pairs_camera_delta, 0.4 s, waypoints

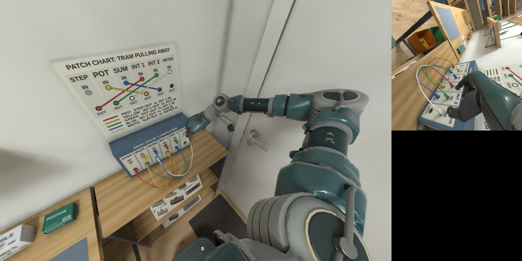R -16 15 666, -28 36 89, -80 42 -42, 29, tips 15 16 125, 15 77 126, 7 43 74, -10 40 65, -22 39 58. Base. Camera 735, 0 -70 -71

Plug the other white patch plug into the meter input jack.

position x=+4 y=+2 z=-14 rotation rx=-1.4 ry=+0.9 rz=-0.6 grip=+1 index index_x=+0 index_y=+0 index_z=+0 middle middle_x=+0 middle_y=+0 middle_z=+0 ring ring_x=+0 ring_y=+0 ring_z=+1 little little_x=+1 little_y=+0 little_z=+2 | base forward=+0 left=+0 turn_left=+0.0
